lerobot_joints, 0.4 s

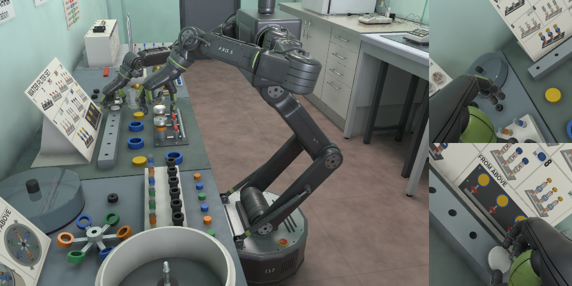R joints 59 30 -63 77 44 -60 30, 624 -145 822, 0 0 -100, 97 25 0, 21, tips 16 21 107, 17 71 108, 6 43 74, -10 40 66, -21 39 59. L joints 100 83 -87 120 74 -71 40, 443 352 1014, 0 0 -100, -100 1 0, 62, tips 15 -8 124, 24 -85 126, 6 -86 125, -10 -40 66, -22 -39 59. Torso joints 388. Base. Camera 456 1321 1409, -16 -87 -47, -98 18 1
{"right_j1.pos": 59.3, "right_j2.pos": 29.9, "right_j3.pos": -63.0, "right_j4.pos": 77.3, "right_j5.pos": 44.5, "right_j6.pos": -60.3, "right_j7.pos": 29.6, "right_grip.pos": 22, "right_thumb_x.pos": 16.2, "right_thumb_y.pos": 21.1, "right_thumb_z.pos": 106.7, "right_index_x.pos": 16.7, "right_index_y.pos": 70.9, "right_index_z.pos": 107.7, "right_middle_x.pos": 6.3, "right_middle_y.pos": 43.5, "right_middle_z.pos": 73.9, "right_ring_x.pos": -9.8, "right_ring_y.pos": 40.3, "right_ring_z.pos": 65.7, "right_little_x.pos": -21.1, "right_little_y.pos": 39.0, "right_little_z.pos": 59.3, "left_j1.pos": 99.6, "left_j2.pos": 82.7, "left_j3.pos": -87.1, "left_j4.pos": 120.5, "left_j5.pos": 74.5, "left_j6.pos": -70.8, "left_j7.pos": 39.9, "left_grip.pos": 65, "left_thumb_x.pos": 15.3, "left_thumb_y.pos": -8.0, "left_thumb_z.pos": 124.2, "left_index_x.pos": 24.0, "left_index_y.pos": -85.0, "left_index_z.pos": 125.7, "left_middle_x.pos": 6.3, "left_middle_y.pos": -85.6, "left_middle_z.pos": 125.5, "left_ring_x.pos": -10.0, "left_ring_y.pos": -40.1, "left_ring_z.pos": 65.8, "left_little_x.pos": -21.7, "left_little_y.pos": -39.2, "left_little_z.pos": 59.3, "t1.pos": 387.9, "forward.pos": 0.0, "left.pos": 0.0, "turn_left.pos": 0.0}

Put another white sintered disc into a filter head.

{"right_j1.pos": 60.3, "right_j2.pos": 30.2, "right_j3.pos": -62.6, "right_j4.pos": 80.1, "right_j5.pos": 44.3, "right_j6.pos": -63.4, "right_j7.pos": 31.5, "right_grip.pos": 6, "right_thumb_x.pos": 17.1, "right_thumb_y.pos": 24.2, "right_thumb_z.pos": 105.6, "right_index_x.pos": 17.8, "right_index_y.pos": 66.3, "right_index_z.pos": 106.5, "right_middle_x.pos": 6.3, "right_middle_y.pos": 43.5, "right_middle_z.pos": 70.9, "right_ring_x.pos": -9.8, "right_ring_y.pos": 40.3, "right_ring_z.pos": 62.7, "right_little_x.pos": -21.1, "right_little_y.pos": 39.0, "right_little_z.pos": 56.3, "left_j1.pos": 99.6, "left_j2.pos": 82.7, "left_j3.pos": -87.1, "left_j4.pos": 120.5, "left_j5.pos": 74.5, "left_j6.pos": -70.8, "left_j7.pos": 39.8, "left_grip.pos": 65, "left_thumb_x.pos": 15.4, "left_thumb_y.pos": -8.1, "left_thumb_z.pos": 124.2, "left_index_x.pos": 24.0, "left_index_y.pos": -84.8, "left_index_z.pos": 125.7, "left_middle_x.pos": 6.3, "left_middle_y.pos": -85.4, "left_middle_z.pos": 125.4, "left_ring_x.pos": -10.1, "left_ring_y.pos": -40.1, "left_ring_z.pos": 65.5, "left_little_x.pos": -20.9, "left_little_y.pos": -39.0, "left_little_z.pos": 58.5, "t1.pos": 387.9, "forward.pos": 0.1, "left.pos": -0.1, "turn_left.pos": 0.0}
